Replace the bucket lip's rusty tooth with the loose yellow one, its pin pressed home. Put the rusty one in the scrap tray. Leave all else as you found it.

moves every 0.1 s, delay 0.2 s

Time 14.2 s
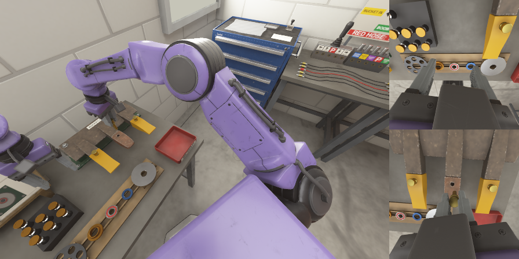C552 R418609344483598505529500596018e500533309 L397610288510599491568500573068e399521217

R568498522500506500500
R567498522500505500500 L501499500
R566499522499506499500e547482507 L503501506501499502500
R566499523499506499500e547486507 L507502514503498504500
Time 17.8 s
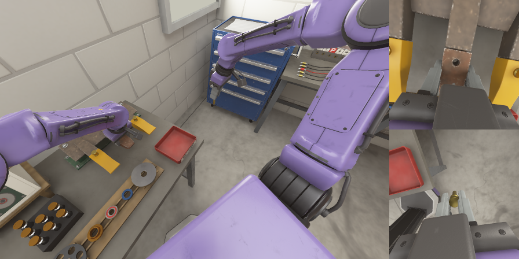C552 R523607380486598510558500581018e570516310 L417637340470594518552500586045e429538260

L500500500500500500490
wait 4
L507500495
L515500490e504493496
L526499484e505489494
L533498481e507487493
L537491482499502499500e505485492
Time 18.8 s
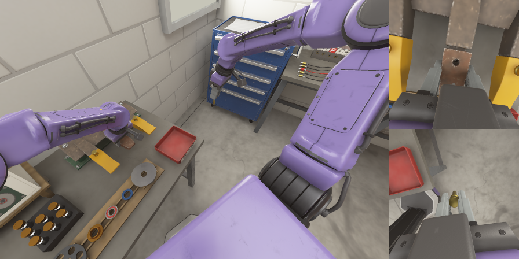C552 R523607380486598510558500581018e570516309 L420637338470594518552500586046e430536259

L539482486500505499500e505484491
L543471494500509500500e506482489
L547464500500514500500e509484490
L546469507500518500500e508491495
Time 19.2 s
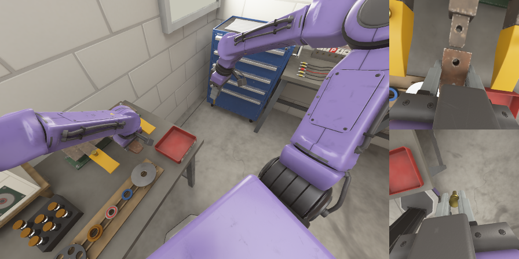C552 R523607380486598510558500581018e570516309 L433634332471594519555500584046e433530256

L542480511500521500500e505499500
L536493514500523500500
L534499515500523500500
L532502515500523499500
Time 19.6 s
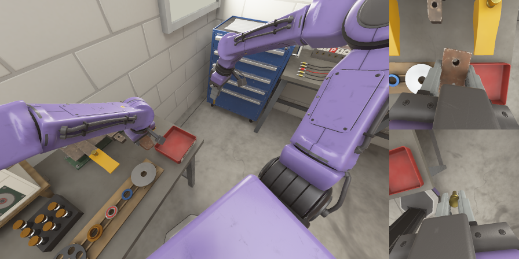C552 R523607380485598510558500581018e569516310 L447625334475594523569501573046e434528255

L532504514501523500500
L533507514501523500500
L535511515501523500500e499522514
L537518516500522500500e495535519
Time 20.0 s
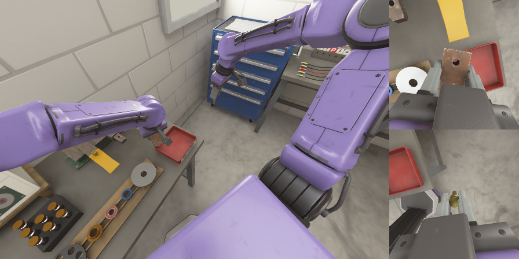C552 R523607380486598510558500581018e570516309 L460626340483594530588501547046e436533259

L537525516500521500500e492546522
L531527514500516500500e498543519
L522523510500511499500e499534513
L512513504e501520508
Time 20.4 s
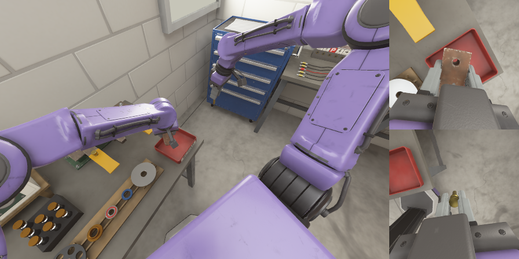C552 R523607380486598510558500581018e570516309 L471632345490594533597501525046e434543264

hold
L501499499
hold
hold
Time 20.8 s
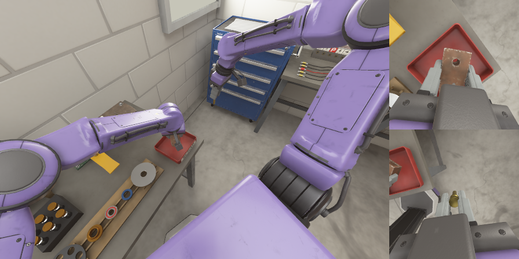C552 R523607380486598510558500581018e570516309 L477639348494594533599500516046e434552268

L500506499e496507501
L499515498501501500500e494515504
L499525498e493523505
L499529498e493528505
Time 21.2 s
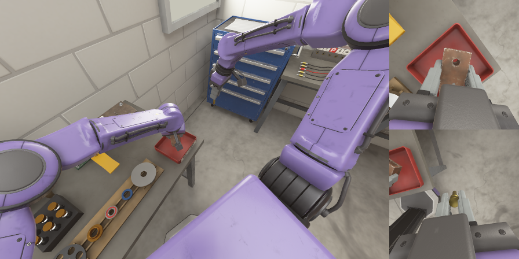C552 R523607380486598510558500581018e570516309 L477639348494594534599500516046e434553268

L500525498
L500519499500500500518
hold
hold
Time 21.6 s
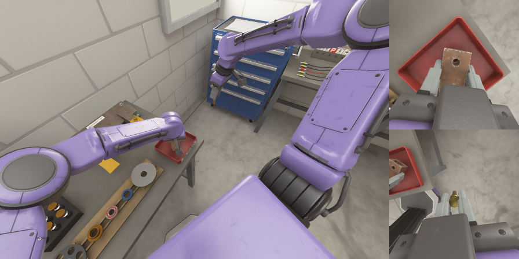C552 R523607380486598510558500581018e570516309 L477650347495594534599500515046e432562269

L501501499
hold
hold
hold
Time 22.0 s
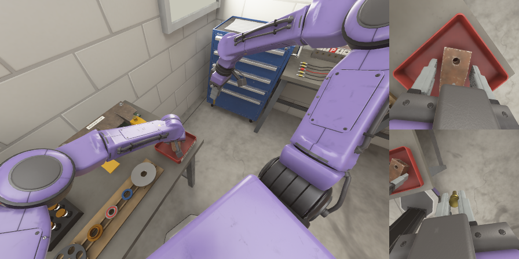C552 R523607380485598510558500581018e570516310 L476652348495594534599500515064e432563270

L500491499
L499480499
L498461498499500499500e491480495
L497447494497501499500e487473491
